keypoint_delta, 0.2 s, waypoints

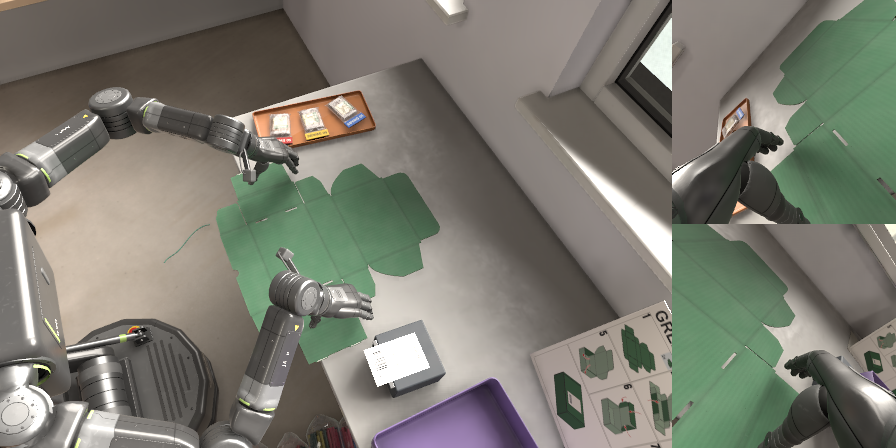R 18 1016 353, -3 99 -13, 91 8 41, 96, tips 15 -12 123, 21 106 124, 4 103 126, -13 107 122, -28 104 102. L -148 1015 725, -11 99 6, -92 -8 -39, 96, tips 15 12 123, 21 -106 124, 4 -105 126, -13 -107 122, -28 -104 102. Base. Camera 1817, 1 87 50, 100 -1 0

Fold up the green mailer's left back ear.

R475487524513502489495499521t500500500i500500500m500502500r500500500 L496482506528516512539487481t500500500i500500500m500499500 B500500500
